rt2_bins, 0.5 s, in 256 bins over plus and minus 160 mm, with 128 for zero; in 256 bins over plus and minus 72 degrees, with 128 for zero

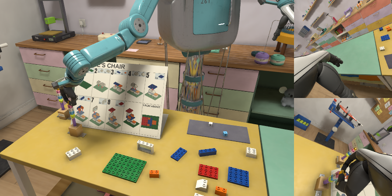R 234 -699 148, 0 -1 -100, -92 -39 0, 3, tips 17 34 106, 20 57 107, 7 45 63. L 400 171 349, 0 0 -100, -100 0 0, 96, tips 15 12 123, 21 -106 124, 4 -106 125. Base. Camera 1034 -637 580, -83 27 -49, 32 95 -2

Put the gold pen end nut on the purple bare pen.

0 127 128 128 128 128 152 244 128 123 130 127 135 131 128 128 128 128 128 128 128 128 128 0 128 128 128 128 128 128 128 128 128 128 128 128
